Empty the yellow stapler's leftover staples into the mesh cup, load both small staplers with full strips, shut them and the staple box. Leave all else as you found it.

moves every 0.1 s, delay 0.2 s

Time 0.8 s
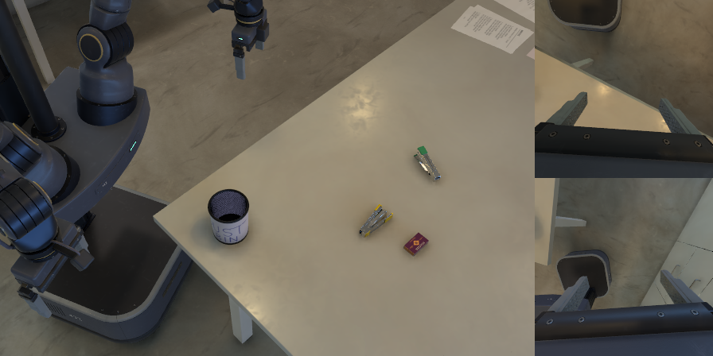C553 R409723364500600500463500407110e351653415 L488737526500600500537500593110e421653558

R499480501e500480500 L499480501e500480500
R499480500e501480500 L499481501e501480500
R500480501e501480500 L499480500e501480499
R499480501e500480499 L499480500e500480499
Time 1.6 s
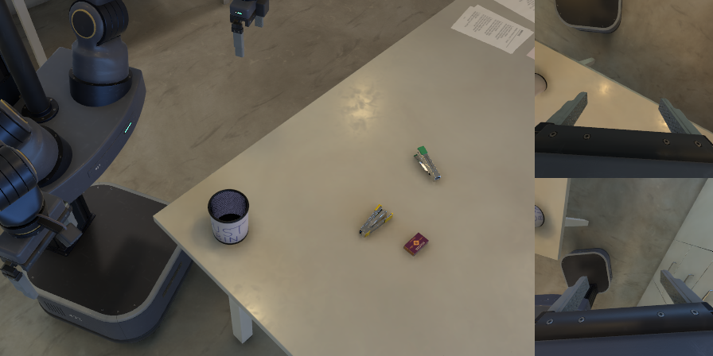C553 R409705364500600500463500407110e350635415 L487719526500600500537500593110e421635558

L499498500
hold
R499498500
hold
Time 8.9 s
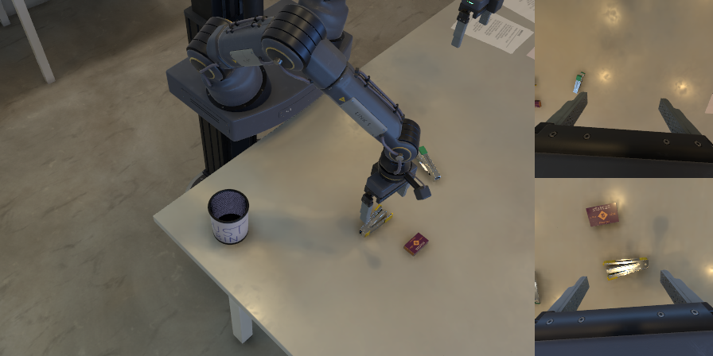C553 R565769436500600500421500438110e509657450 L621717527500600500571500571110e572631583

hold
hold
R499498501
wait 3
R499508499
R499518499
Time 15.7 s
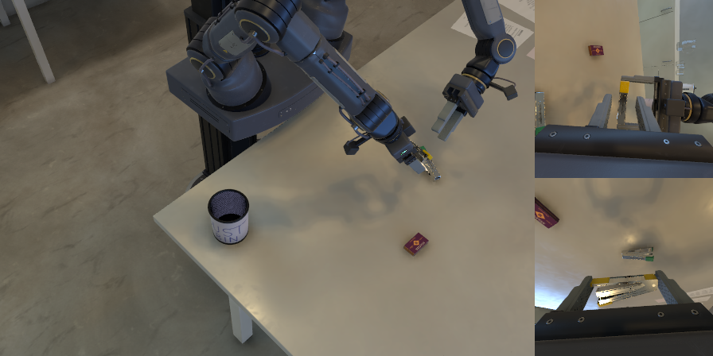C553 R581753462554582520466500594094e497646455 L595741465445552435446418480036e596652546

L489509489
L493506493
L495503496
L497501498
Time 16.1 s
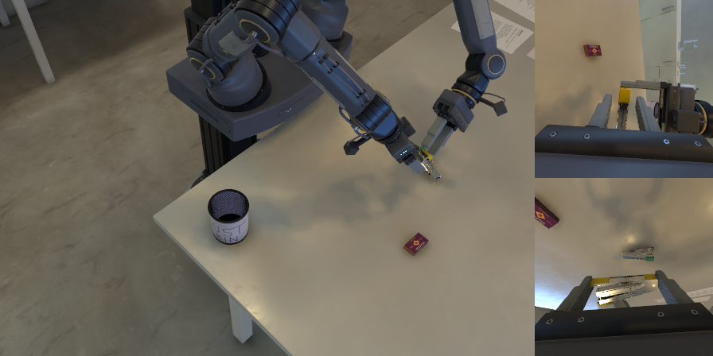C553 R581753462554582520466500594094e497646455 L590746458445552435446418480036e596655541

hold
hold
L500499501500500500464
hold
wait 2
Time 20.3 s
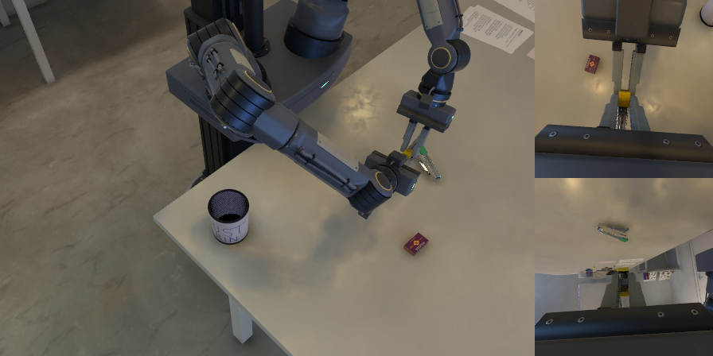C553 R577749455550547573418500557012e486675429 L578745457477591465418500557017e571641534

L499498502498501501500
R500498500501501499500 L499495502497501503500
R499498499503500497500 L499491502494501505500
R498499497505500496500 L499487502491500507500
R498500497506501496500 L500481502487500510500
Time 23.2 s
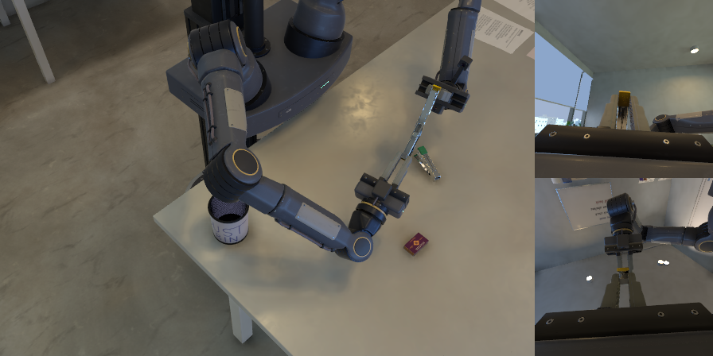C553 R575741452553466578418500557012e480717421 L589712472457434438418501557017e624700568

hold
hold
hold
L500499501500500500519
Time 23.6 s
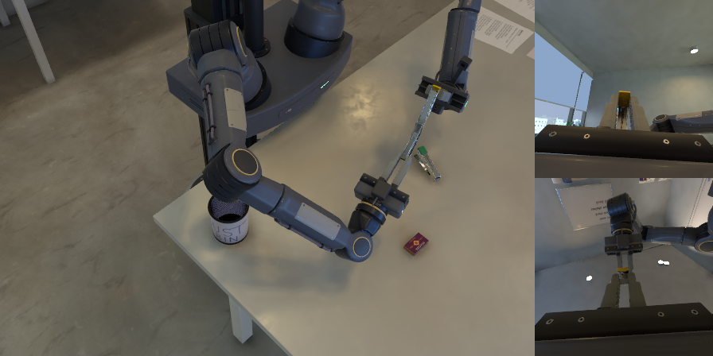C553 R575741452553466578418500557012e480717421 L589712472457434438418501557017e624701568

hold
hold
hold
hold
hold
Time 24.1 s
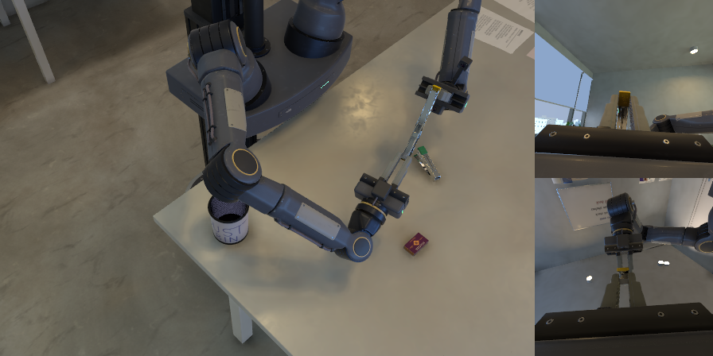C553 R575741451553466577418500557012e480717421 L589712472457434439418501557021e624701567

hold
L501502504501500500500
L504506508501501500500
R497499499498501500500 L509513516504501497500
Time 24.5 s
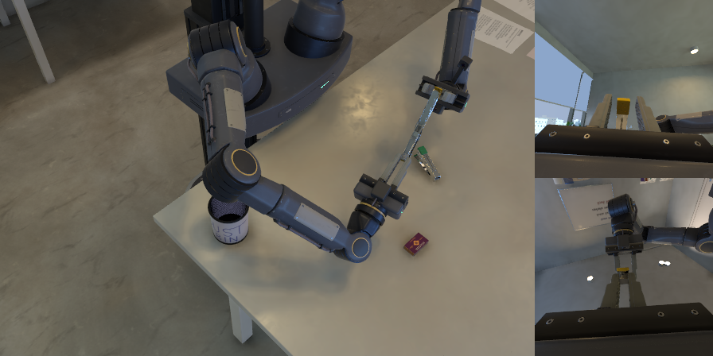C553 R575742451554466577418500557012e480717421 L589712472457434438418501557036e624701568

R492498496496502499500 L512520524509502492500
R479497491490504499500 L511521530516503485500
R466496485484507498500 L507518532523505478500
R453495483479509497500 L503513534528506474500
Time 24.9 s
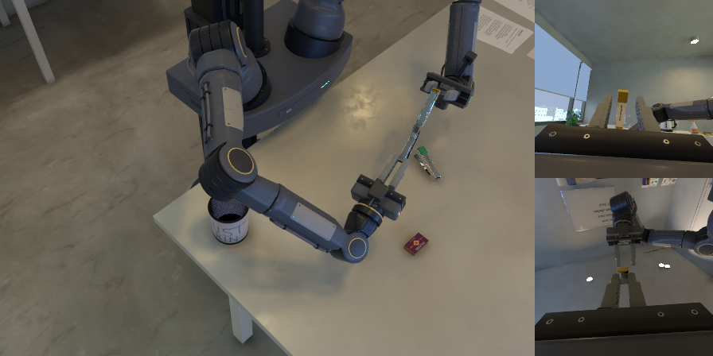C553 R572741450555469577419503559012e478716420 L593719480451444433419501559036e624698573

R445495484477510497500 L501510534529506473500
R441496487477510497500 L500509532529506473500
R441498489477510497500 L499509530529507473500
R441499490477510497500e447463526 L497510527528507473500
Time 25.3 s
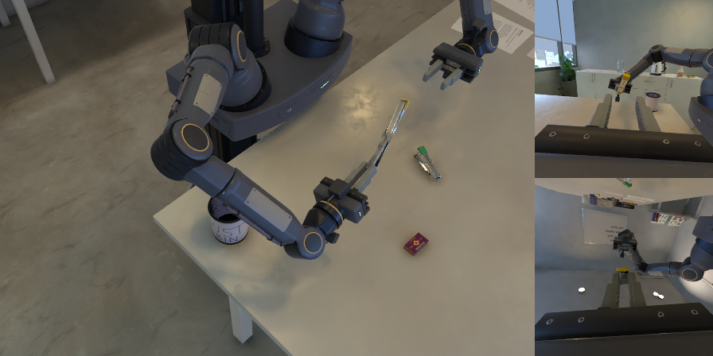C553 R551740442566492575429527566012e457699421 L595725495433498426426505567036e614669582

R441499490478510497500e450466531 L495512523528506473500
R442501491478509497500e456468534 L494511515522505478500
R443503492479509498500e463471536 L495508508515503486500
R442505492479509498500e465474538 L498505504509502492500
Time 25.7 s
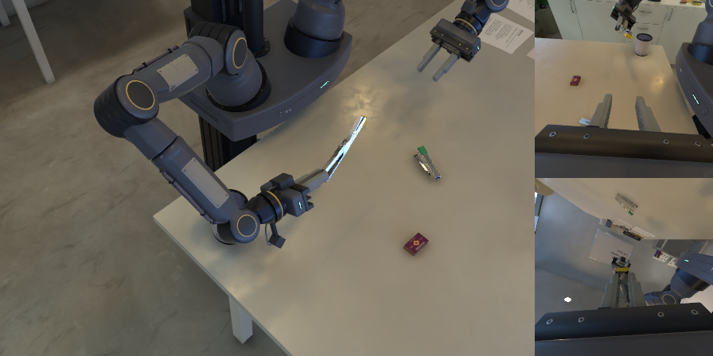C553 R525740437577512562442552562012e433682432 L593730506437553442433502575036e596645582

R440506493478509497500 L499501502
R442511493479509497500 L499500501
R443516492479509497500
R451519492478508495500
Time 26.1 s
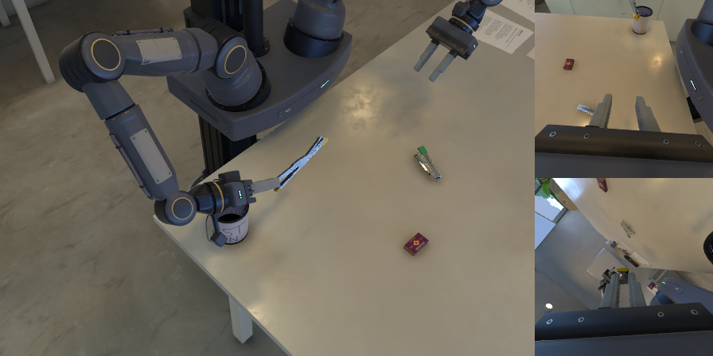C553 R499742433586527543452573549012e418670449 L592732507442565451435500576036e591641581

R461521493477506493500
R477518494475502488500
R490512496471498483500e473542513
R498507498470496481500e476546511
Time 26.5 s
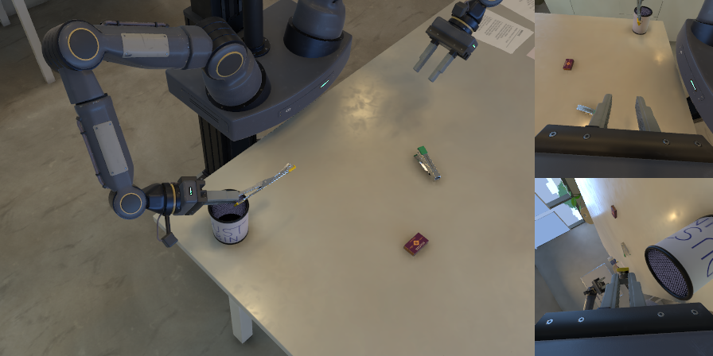C553 R479751429592530524464590525012e406672461 L592732507442564451435500576036e591641581

R500504500471495481500e482544508
R501502500473494483500e487540506
R501500501475494484500
R501499502477494484500
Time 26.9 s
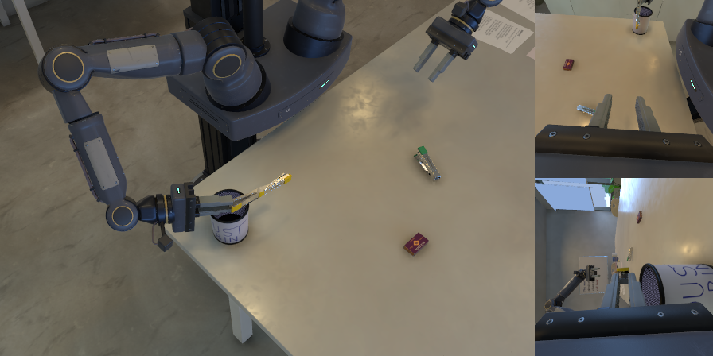C553 R478755428597512521492598481012e396690466 L592732507442564451436500576036e591641581

R500499502478494485500
R500498501480495487500
R500498501482495488500
R500499502487496491500
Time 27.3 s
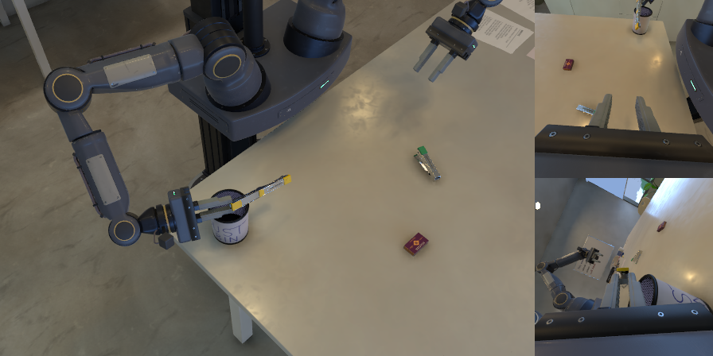C553 R478754428596498528517584449012e394706467 L592732507442564451436500576036e591641581

R500499502493498495500
R500499501497499498500
hold
R500499501
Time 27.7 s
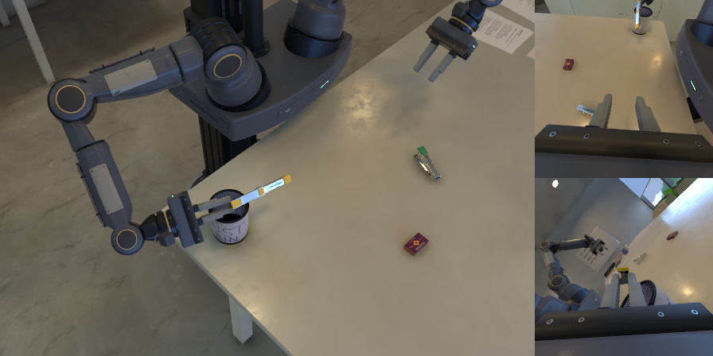C553 R478754429594492533529572437012e394713466 L592732507442564451435500576036e591641581

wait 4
R500499502
L501500502
hold
hold
hold
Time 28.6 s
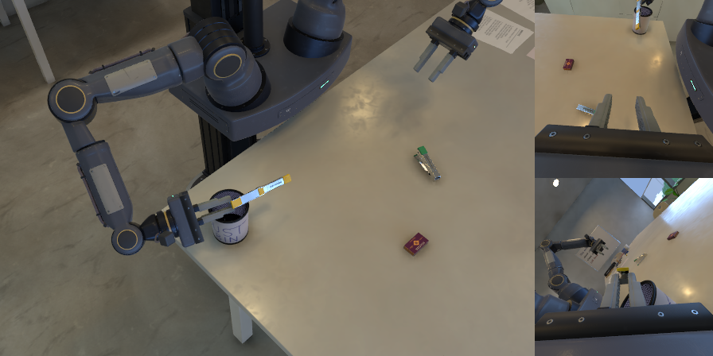C553 R479754429594492533529572437012e394714466 L592732507442564451435500576036e591641581

R500499501505502503500
R501499501512504508500
R500500500521505514500
R500500500529507519500
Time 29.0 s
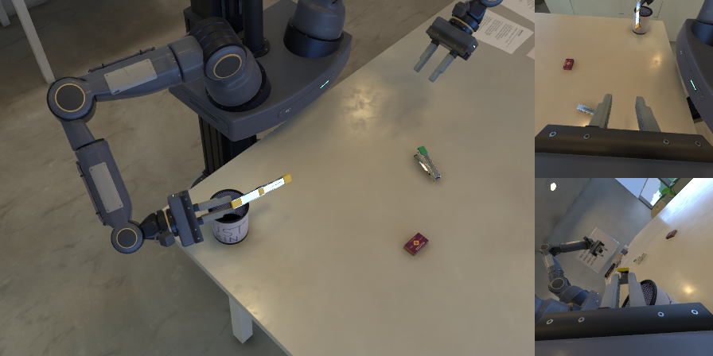C553 R479754429595493531525577441012e394712466 L592732507442564451435500576036e591641581

R500498501534509523500
R500495502535509524500
R503491502533507522500e518447494
R510487502531505520500e523451491
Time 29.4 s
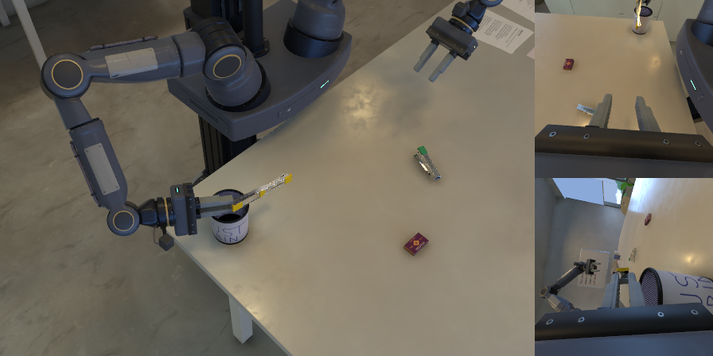C553 R479754429597512521492598480012e395695466 L592732507442564451435500576036e591641581

R525484501526503518500e528457486
R540483501522502515500
R551487501519501513500
R555493501517500513500
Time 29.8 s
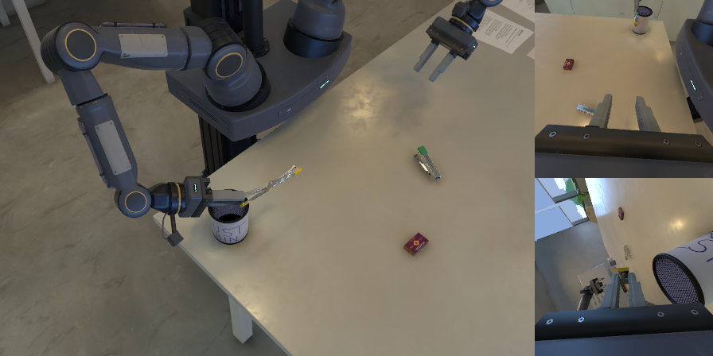C553 R487748429592531524463590524012e405674462 L592732507442564451435500576036e591641581

R557498501517500513500
R557503502518501513500
R556508501518501513500
R554513501517500513500
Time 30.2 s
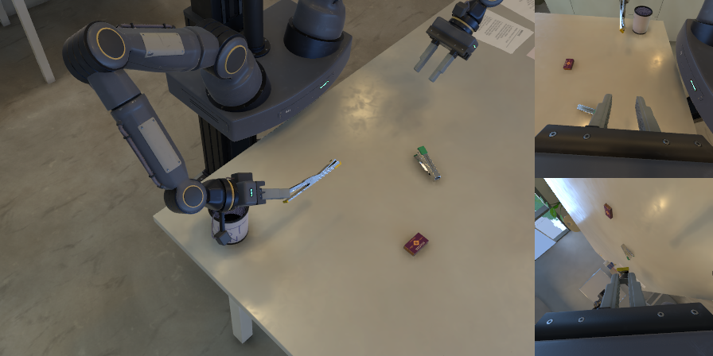C553 R511746429585542533447571546012e420666450 L592732507442565451435500576036e591641581

R554518501518500513500
R553522501518501514500
R550527502518501514500
R547533502518501514500
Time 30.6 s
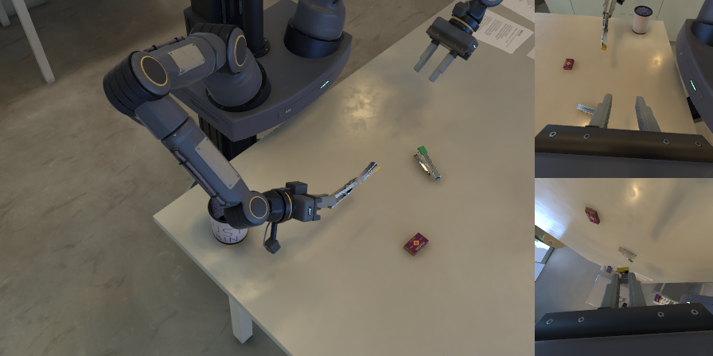C553 R535753430575547546435544562012e440670435 L592732507442565451435500576036e591641581

R538541501517501513500
R529546502515500511500e543547483
R518543502511500508500
R509538502507501505500
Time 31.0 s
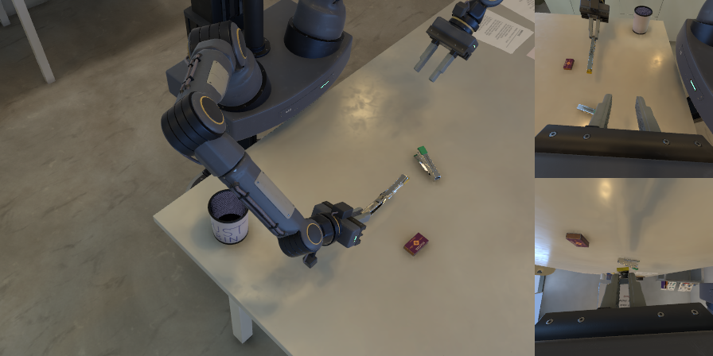C553 R555770430565548558429511570012e464684424 L593732507442564451435500576036e590641581

R503526501503501502500
R500515500
R499506500
R499503501
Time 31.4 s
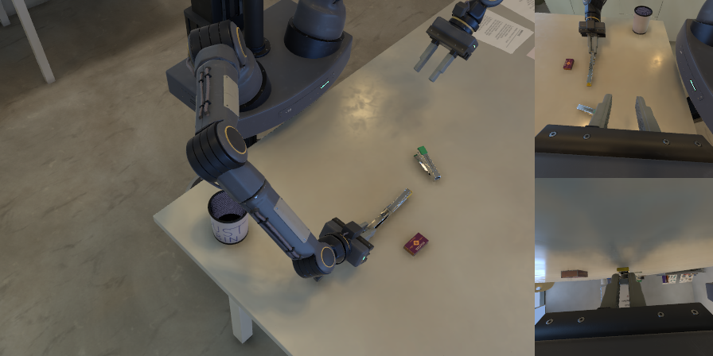C553 R558784430562547563429500571012e474700420 L593732507442564451435500576036e590641581

hold
hold
hold
R500500500500500501518
hold
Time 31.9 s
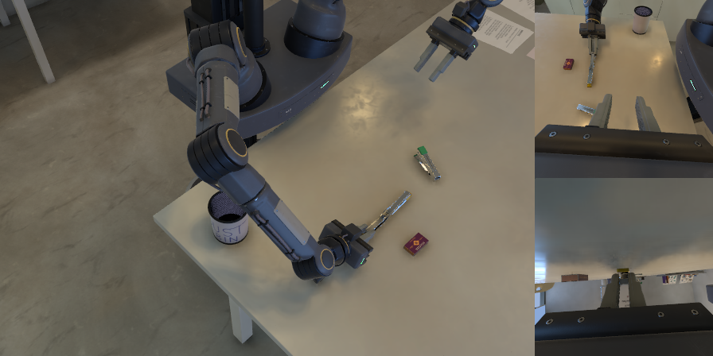C553 R558786430563547562429500571012e474701420 L593732507442564451435500576036e590641581

hold
hold
hold
R499499501
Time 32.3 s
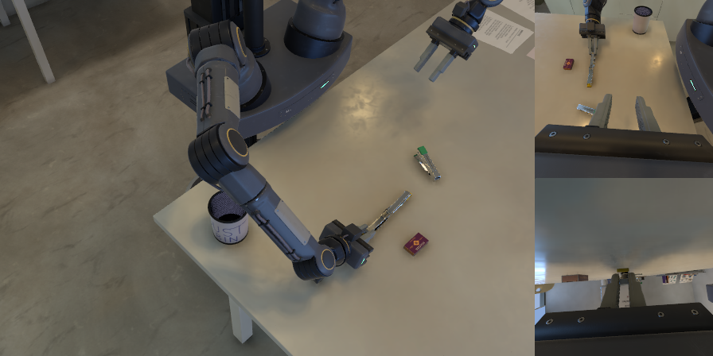C553 R558786430562547563429500571016e475701420 L593732507442564451435500576036e590641581

hold
hold
R498498499 L503497504
R495495496 L510494511
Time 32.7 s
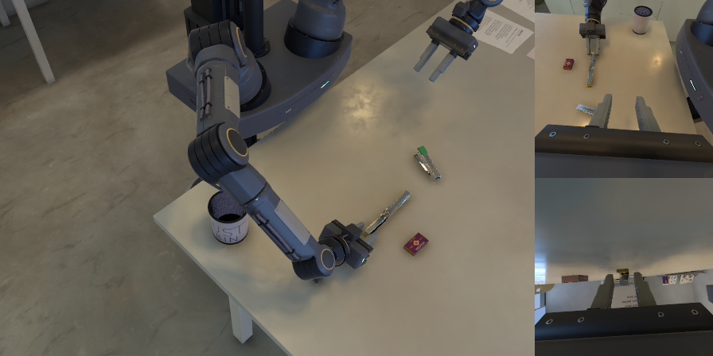C553 R558786430562547562429500571030e474701420 L593732507442564451435500576036e590641581

R490488491499498500506 L520494521
R486477488497495500500 L530496530
R492468494493488501500 L529500529
R505466508489480502500 L519505521
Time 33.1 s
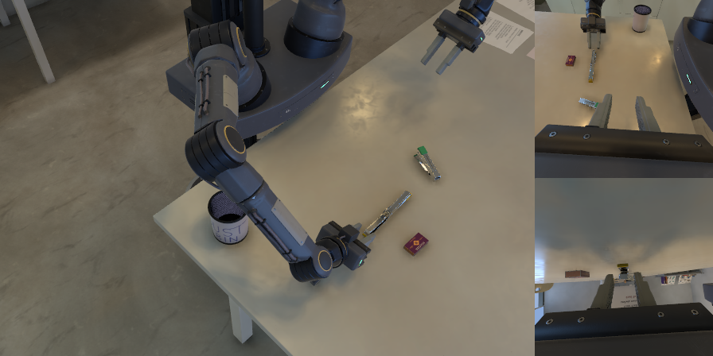C553 R555782427561548563428500569030e473699420 L599730513442565451435500576036e590641583

R521469522487476503500 L509506511
R533473534486476503500 L503503505
R539479541486477503500
R541482543487478502500
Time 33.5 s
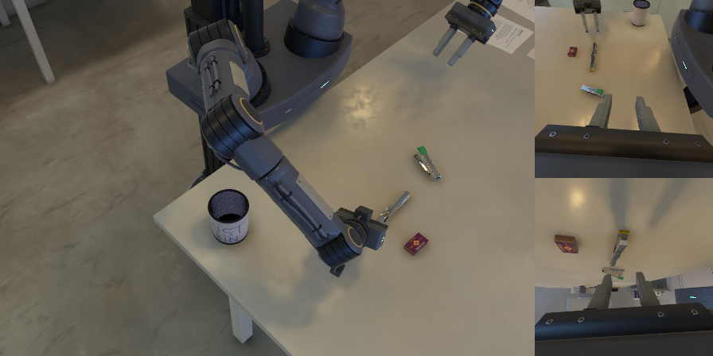C553 R560768432540561569411508545036e482686424 L606732521442564450435500576036e592643585

R541485542488479502500e548491522
R542487543489479502500
R541490543489480502500
R541492545488479502500
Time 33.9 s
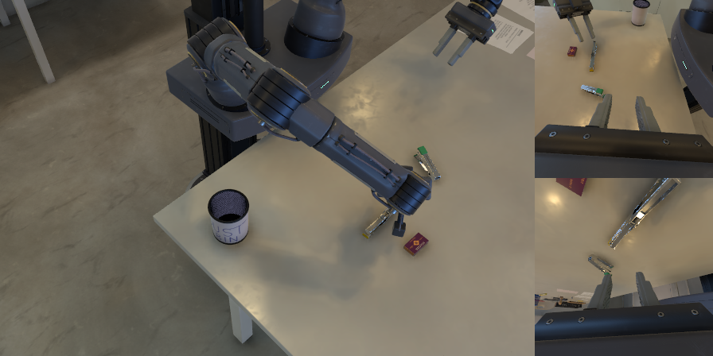C553 R578761451515575565401510511036e502678433 L607732521442564451435500576036e592643585

R539498545487478502500
R536505545487478502500
R528510538488480502500
R517511528491485501500
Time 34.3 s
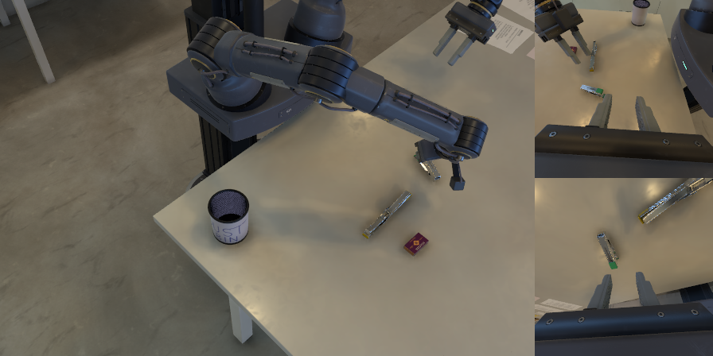C553 R596759470492586551403505477036e526678449 L607732521442564451435500576036e592643585

R506509514495492500500
R500504504498497500500
hold
R499499500
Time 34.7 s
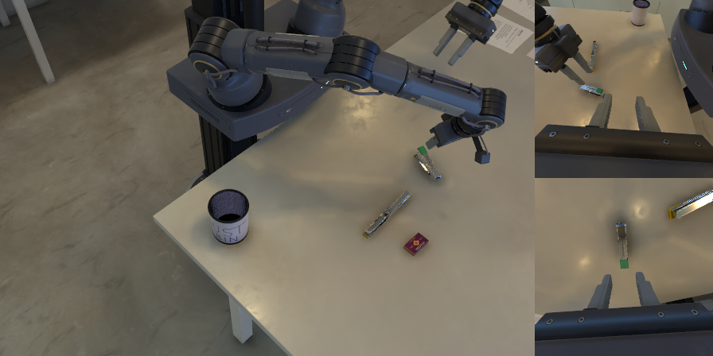C553 R603764481482591538409500458036e539684464 L607732521442564450436500576036e592643585

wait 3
R498499499 L498499499
hold
hold
R498499500
hold
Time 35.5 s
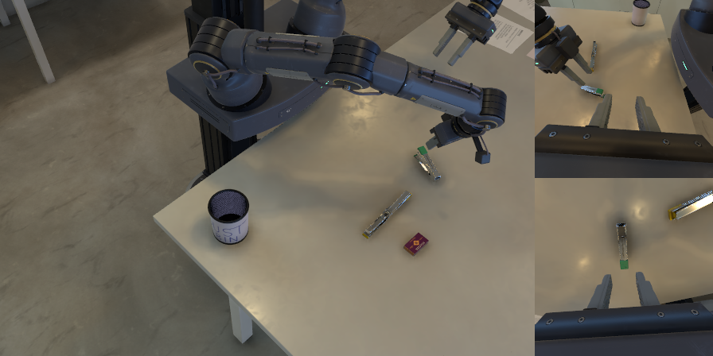C553 R603764480482591538409500458036e539684464 L606732521442564450436500576036e592643585

R498500500
R497507504
R495516507500501500500
R493525511500502500500
R492530514500502499500
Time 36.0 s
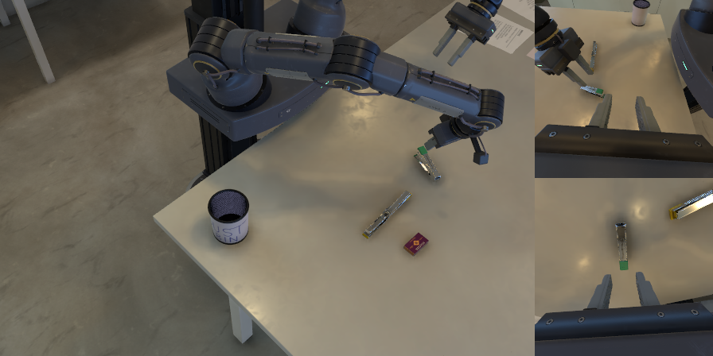C553 R602766482482591538409500458036e539684464 L606732521442564450436500576036e592643585

R493527513
R494521510500501500500
R496514506
R497508504
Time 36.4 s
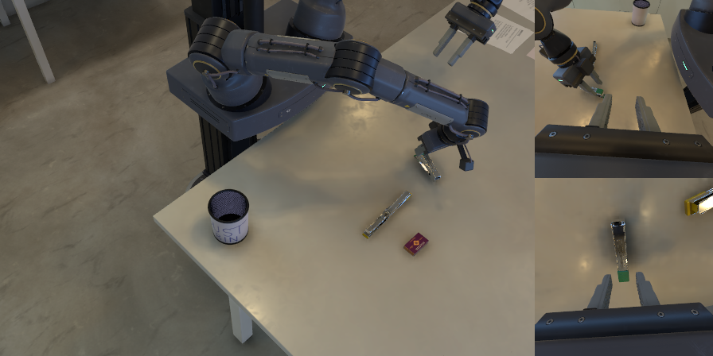C553 R599778487483591539408500460036e540687464 L606732521442564450435500576036e592643585

R498503502
hold
hold
R499499500500500499464
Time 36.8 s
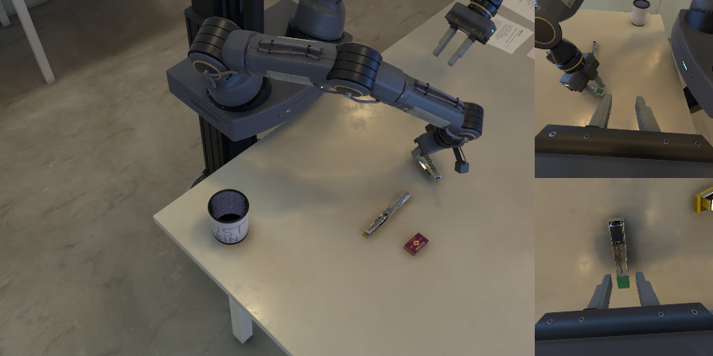C553 R599782488483591539408500461036e541689464 L606732521442564450435500576036e592643585

hold
R499499500500500500500
hold
hold
hold
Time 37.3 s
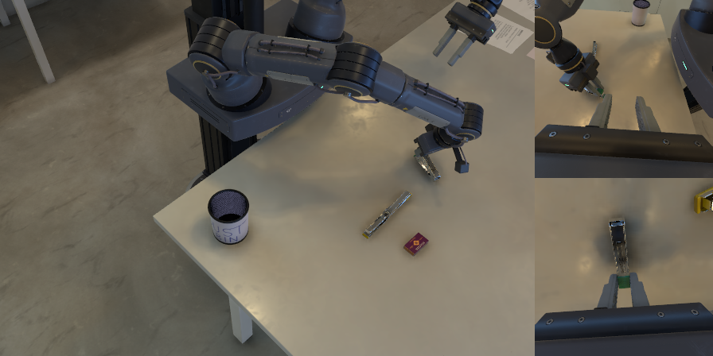C553 R599782488483591539408500461017e541689464 L606732521442564450435500576036e592643585

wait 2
R499494500 L503498497499501501494
R498487499500501500500 L508497491498501502500
R498476497500507500500e490483493 L511502478497502504500
R496467495500515500500e484474488 L510509465496503505500
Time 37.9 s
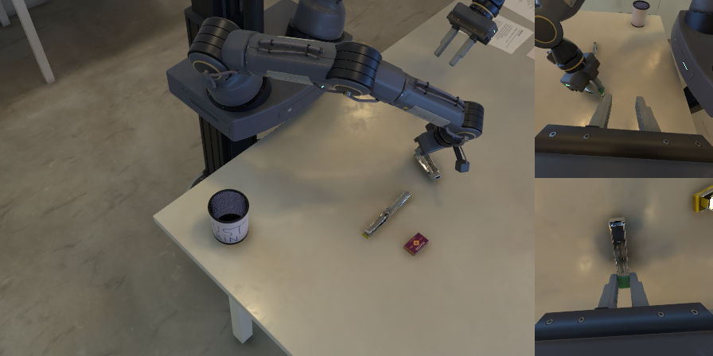C553 R599780488484591539408500461017e541688464 L608732520440563450436500577036e593643584

R494465489500525500500 L504516455496503505500
R491468484500533500500 L496521450496502505500
R488473480501536500500 L490523450497501504500
R487476478500538500500 L485523449497501504500
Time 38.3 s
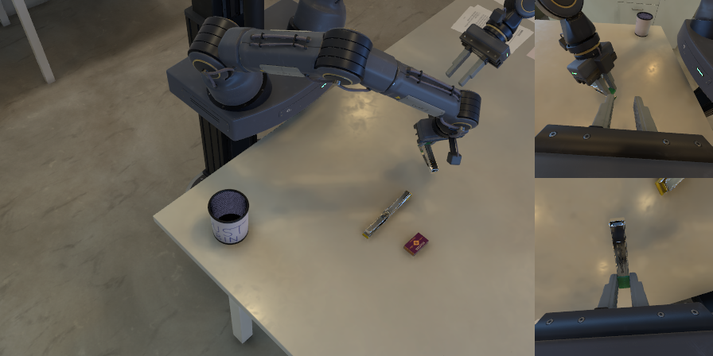C553 R597767485495591541401500489017e534677460 L612737504434556450439500580030e604652576

R487478477500537500500 L480520453497502503500
R488477476500538500500 L477517458497502503500
R488475478500536500500 L480509469
R490473482500534500500 L486505481499500501500
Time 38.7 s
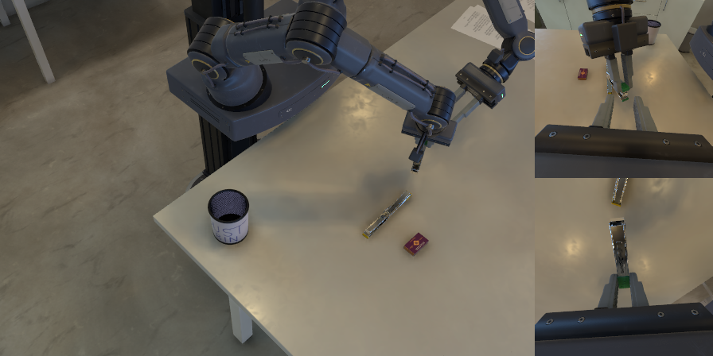C553 R592757475519591538411500545017e519660456 L605747483429549450442499582030e612665562

R493477487500525500500 L492501492
R496483492499517500500
R498491497499508500500
R499497500500502500500
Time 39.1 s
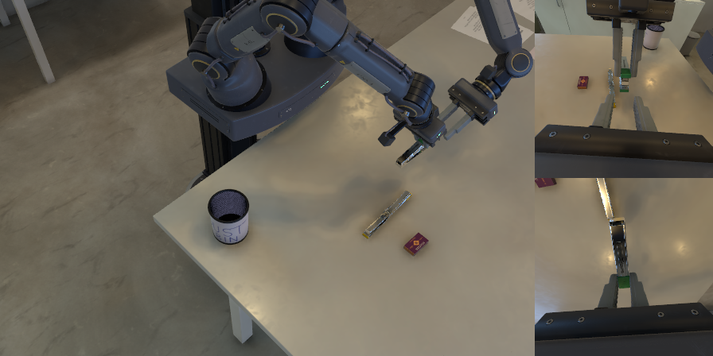C553 R589747467533591526439500579017e508647461 L600749475428547450443499582030e613669556

hold
hold
hold
hold
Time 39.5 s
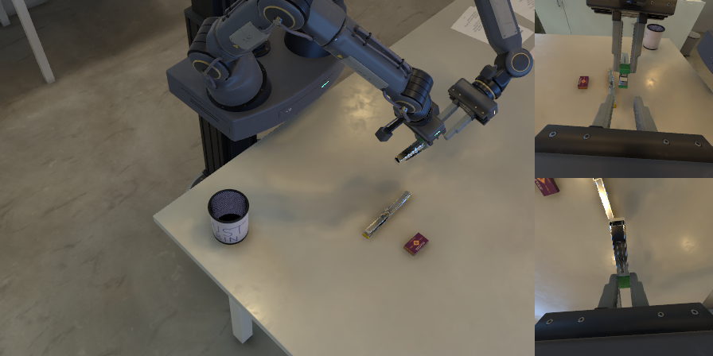C553 R589746467534591524442500582017e507645463 L600749475428547449443500582030e613669556

L492499495
L484499490
L479500487
L478500487
L483499489
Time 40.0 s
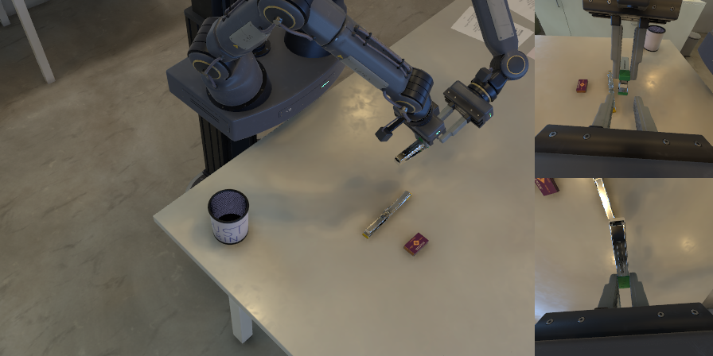C553 R589746467534591524442500582017e507645463 L596749472428547450443500582030e612669555

L490499494
L495499498
hold
L499499500
